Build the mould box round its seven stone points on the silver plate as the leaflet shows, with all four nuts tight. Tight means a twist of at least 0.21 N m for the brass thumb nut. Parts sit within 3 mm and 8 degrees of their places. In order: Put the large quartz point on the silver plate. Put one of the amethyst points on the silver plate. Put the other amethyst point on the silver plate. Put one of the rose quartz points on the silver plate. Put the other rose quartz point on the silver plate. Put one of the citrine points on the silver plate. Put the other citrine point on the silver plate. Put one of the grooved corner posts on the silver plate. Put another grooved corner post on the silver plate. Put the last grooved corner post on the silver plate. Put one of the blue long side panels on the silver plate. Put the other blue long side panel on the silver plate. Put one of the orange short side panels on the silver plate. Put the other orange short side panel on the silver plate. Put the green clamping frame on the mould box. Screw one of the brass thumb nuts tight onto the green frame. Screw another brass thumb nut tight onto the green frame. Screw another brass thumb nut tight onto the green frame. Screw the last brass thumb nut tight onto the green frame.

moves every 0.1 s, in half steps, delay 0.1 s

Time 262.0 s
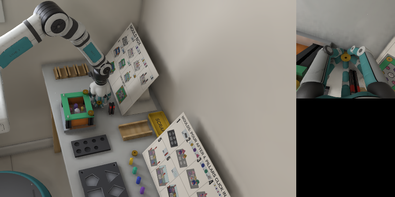C547 R490830544500600499596500471025t500479647i520494647m512516647r488517647l482494647e443685505

R498464499
R499438497i487504494m494490495r508488493
R499416497m495490494l511503494
R497408494500490500500i487504493r509487492l511504494
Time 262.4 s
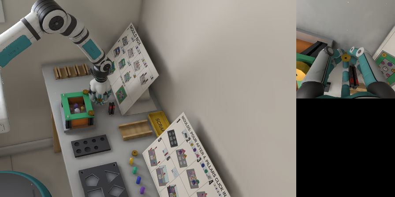C547 R489824544500600500596500471023t500481647i518495647m510516646r489516648l482494646e441680504

R490412485500468500500t500510495i486504492m494489493l512504493
R484432475500446500500t500511495i485505492r510486492l513504493
R479460468500430500500t500512494i484505491m493487493r511485491l514505492
R475480461499420502500m493487492r511484490
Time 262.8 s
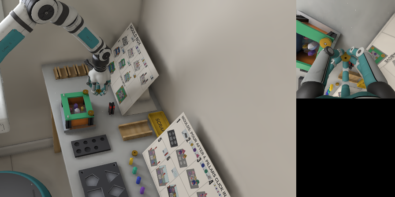C547 R487805540501600500600499500022t500481647i517495647m510516646r489516648l483494646e434665497

R475484461499418502500
R475482463500418500500i484506491r510484490
R475482463500418500500
R475482463500418500500
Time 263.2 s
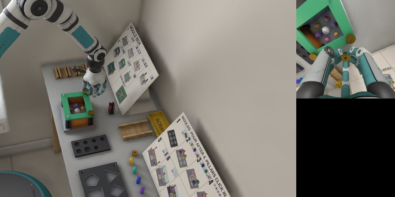C547 R482802534500600500586500551022t500481647i517494647m510515646r489516648l482494646e431660493

R475482463500418500500
R475484463499418502500
R475484461499416502500
R475488461500416500500
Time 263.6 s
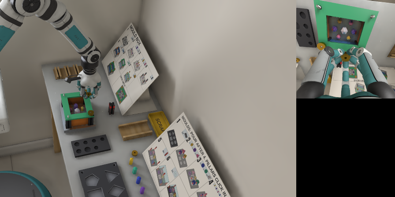C547 R477799526500600500540500592022t500481647i517494647m510515646r489515648l482494646e427655489

R475492463500418500500
R475496463498418499500
R475500463498418499500
R475502463500418500500
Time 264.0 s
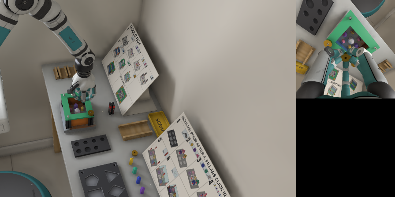C547 R472797518500600500479500598022t500481647i517494647m510515646r489515648l482494646e424651484

R475502461500418500500
R475502461500418500500
R473502462499418502500
R475502463500418500500m494487493r509483490l515505492
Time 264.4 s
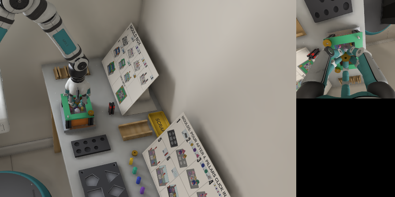C547 R466798511500600500426500567022t500481647i517494647m510515646r489516648l482494646e422648481

R475502463500418500500
R475502463500420500500
R477502467500424500500
R483508473500442500500
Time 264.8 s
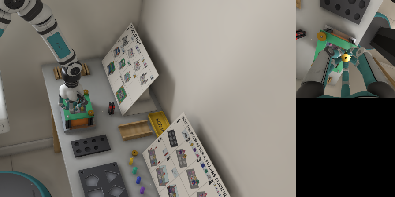C547 R460799502500600500400500505022t500481647i517495647m511516646r489515648l483494646e419646477

R489520483500466500500
R493522492500486500500
R497510496500496500500
hold
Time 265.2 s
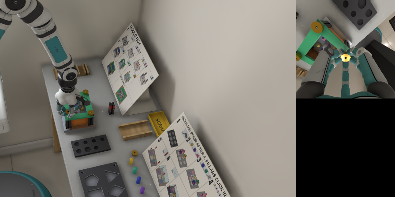C547 R458803500500600500402500482022t500481647i517495647m511516646r489515648l483494646e422647478

hold
hold
R499500497
R498504499
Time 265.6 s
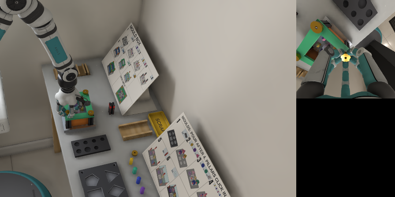C547 R458803500500600500402500482022t500481647i517495647m511516646r489515648l483494646e422647478

R496508498
R496508498
R496508498
R498508499m495486493l515506491
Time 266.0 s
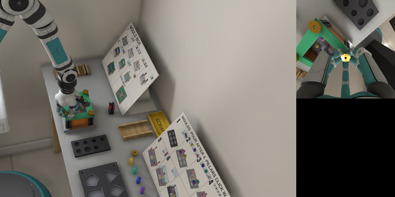C547 R458805500500600500402500482022t500481647i517495647m511516646r489515648l483494646e423649479

R499508497
R499508497
R499508497
R499508497
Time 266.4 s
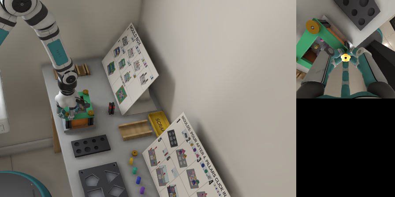C547 R458807500500600500402500482022t500481647i518494647m511515646r489515648l483494646e425650480

R499506497
hold
hold
R498502499500542500500
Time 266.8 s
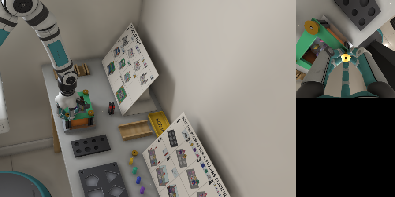C547 R458808500500600500402500482022t500481647i518494647m511515646r489515648l483494646e426650480

R498502499500586500500i485507491r509484490l514505492
R498502499500602500500
R496502498500604500500m493488493r507484491l513503492
R497502496500604500500
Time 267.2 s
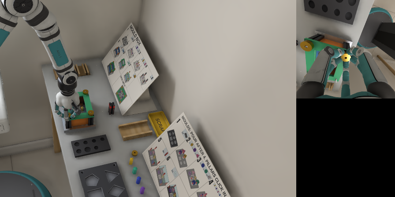C547 R458808500500600500413500549022t500481647i518493647m512514646r490515647l483495646e425650481

R497502496500604500500
R496500498500604500500
R498500499502604501500
R498500499502604501500i486508492m494489493l514503493
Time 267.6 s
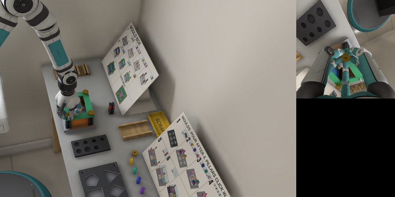C547 R458808500500600500463500593022t500481647i517494647m511514646r489515647l482494646e425650481

R498500499500604500500
R498500499500604500500
R498500499500604500500
R496500498500604500500
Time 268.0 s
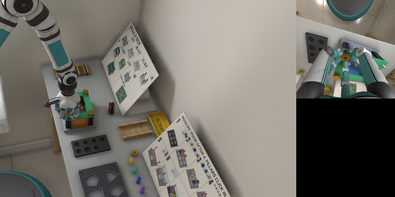C547 R458808500500600500539500592022t500481647i517494647m511515646r489515647l482494646e426650480

R496500498500604500500
R498498499500604500500
R498498499500604500500
R496498498501604498500
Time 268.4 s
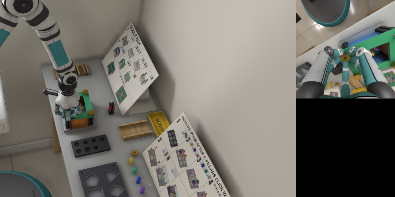C547 R458808500500600500592501539022t500481647i517494647m511515646r489515647l482494646e426650480

R496498498501604498500
R498498499500604500500
R498498499502604501500
R498498499502604501500
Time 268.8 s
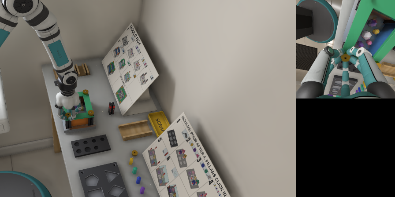C547 R458808500500600500589500454022t500481647i517495647m511515646r488515648l482494646e426650480

R498498499500604500500
R498498499500604500500
R498498499500602500500
R498496499500602500500
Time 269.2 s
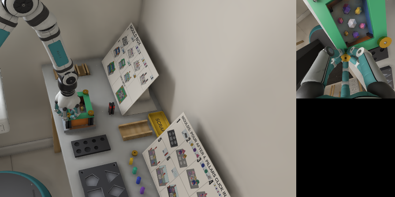C547 R458808500500600500540500408022t500481647i518495647m511516646r489515648l483494646e426650480

R498496499500604500500
R498496499501604498500
R498496499500604500500
R498496499500602500500
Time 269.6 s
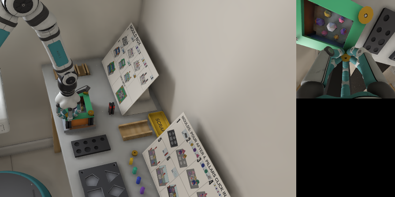C547 R458808500500600500464500407022t500481647i518495647m511516646r489515648l483494646e425650480

R498496499500576500500
R498496499500534500500
R498496499500508500500
hold
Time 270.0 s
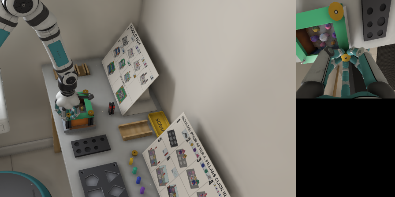C547 R458808500500600500428500431022t500481647i518495647m511515646r489515648l483494646e426650480

R499498497
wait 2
Rl513505492
hold
Rt500506497i492504496m497493497r504491496l507503496
R498496499t500501500i499500500m500499500r500499500l501500500
R498496499500494500500t500499500i501500500m500501500r500501500l500499500
R498498499500486500500l499499500
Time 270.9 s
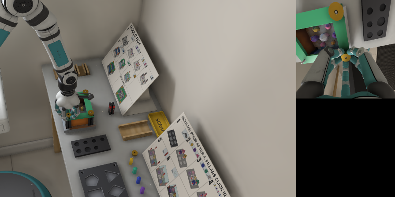C547 R458807500500600500428500430024t500480648i519494648m512516647r488516648l482494646e425650480

R498498499500464500500t500499499i500500499m501500499r499500499
R499498497500430500500i500500499m501500499r499501499l499500499
R499498497500406500500t500496499i504498499m503503499r497503499l496499499
R499498497502398501500t500495500i506497499m504504500r497505500l494499500
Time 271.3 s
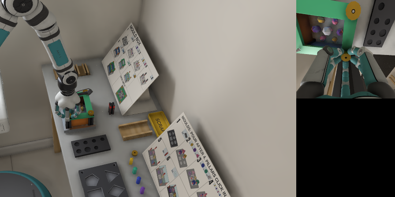C547 R458807500500600499468499405028t500478647i521494647m513518646r487517647l480493646e425650481

R499498497502396501500l494499501
R499498497501396498500t500498500i502498500m501501501r499502500l497500501
R499498497501396498500
R497498496500396500500i499500500
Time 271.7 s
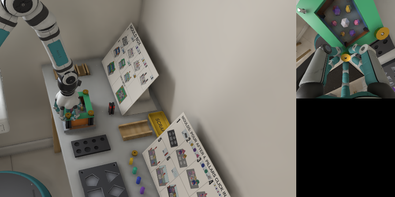C547 R458807500500600500536500407036t500474647i525492647m516522647r485521647l476492646e425650480

R499498497499398502500
R499498497500398500500
R499500497500396500500
R497498496500396500500
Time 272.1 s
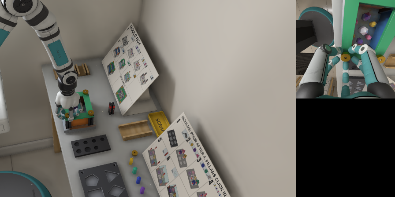C547 R458807500500600500595500468036t500474646i525492647m515521647r485521647l476492646e425650480

R498498499500396500500
R499498497500398500500
R499498497500398500500
R499498497500396500500
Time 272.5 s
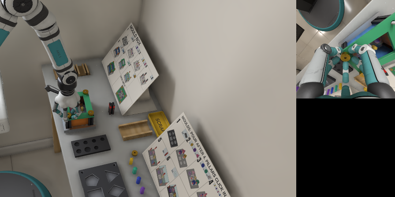C547 R458807500500600500594500534036t500474646i525492647m515521647r485521647l476492646e425650480

R499498497500396500500
R499500497500396500500
R499500497500398500500
R497498496500398500500
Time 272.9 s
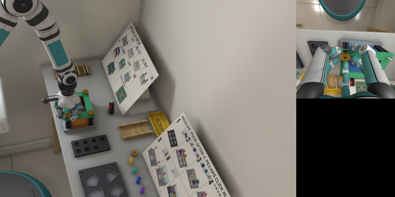C547 R458808500500600500534500594036t500474646i525492647m515521647r485521647l476492646e425650480

R497498496500396500500
R499498497500396500500
R498498499500396500500
R498498499500396500500
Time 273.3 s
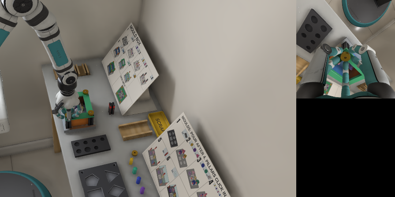C547 R458807500500600500466500594036t500474646i525492647m515521647r485521647l476492646e425650480

R499498497500398500500
R499498497500398500500
R499498497500396500500
R499498497500396500500
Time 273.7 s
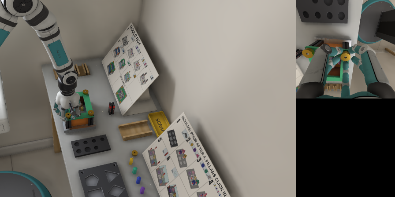C547 R458807500500600500410500543036t500474646i525492647m515521647r485521647l476492646e425650480

R499498497500398500500
R499498497500404500500
R499498497500440500500
R497498496503478499500
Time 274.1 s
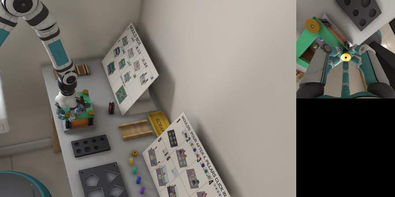C547 R458807500500600499404500471036t500474646i525492647m515521647r485521647l476492646e425650481

hold
hold
R499500497500502500500t500501500i498501500m499498500r501498500l501500500
Rt500505500i495502500m497495500r503495500l505501500
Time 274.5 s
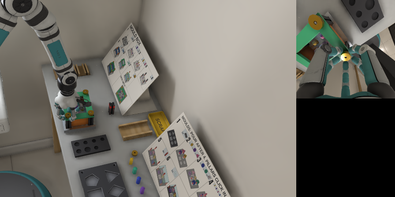C547 R458807500500600500405500470036t500474646i525492647m515521647r485521647l476492646e425650480

R499498497500504500500
R499498497500508500500t500505500i495502500m496495500r504495500
R498498499500522500500t500505500i495502500m496495500r504495500l505502500
R498498499500542500500t500505500i495502500m499499499r504495499l505502500
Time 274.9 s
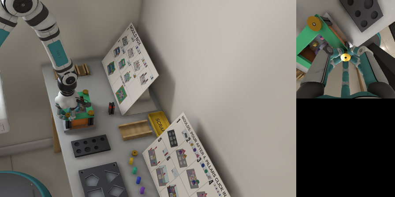C547 R458807500500600500402500478024t500480647i520494647m513516648r489516648l480493647e425650480

R499498497500568500500t500499500i499500499r501499499l505502500
R499500497500590500500t500503498i494502497m494494496r503494497l504501498
R499500497500600500500t500507496i489504494m491489494r506490494l509502495
R499498497500604500500t500511494i485506491m488486491r509486491l513504491
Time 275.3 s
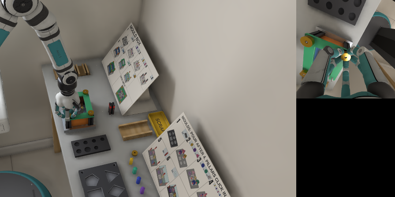C547 R458807500500600500408500538023t500480647i519494647m512516647r490515647l482494647e425650480

R499498497500608500500i485506492
R499498497500608500500m490487492l513505492
R499498497500606500500t500510495
R497498496500606500500
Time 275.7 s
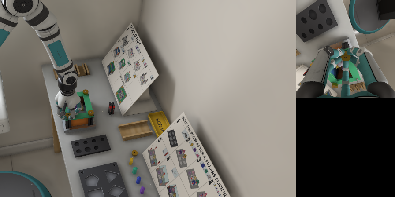C547 R458808500500600500464500593022t500481646i518494647m512515647r490514647l482494646e426650480

R496498498500608500500
R496498498500608500500
R497498496500606500500
R496498498500606500500
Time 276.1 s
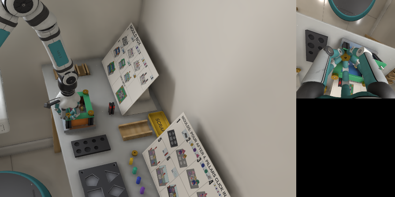C547 R458808500500600500533500594022t500481646i518494647m511515647r489514647l482494646e426650480

R496498498500606500500
R496498498500606500500
R496498498500608500500
R496498498500608500500
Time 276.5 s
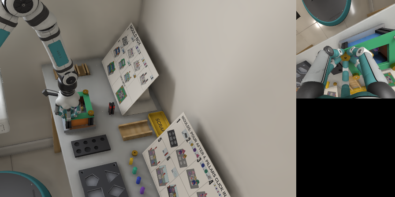C547 R458808500500600500595500532022t500481646i518494647m511515647r489514647l482494646e426650480

R496498498500606500500
R498498499500606500500
R498498499500606500500
R498498499500606500500i487504493m491486492r510487491
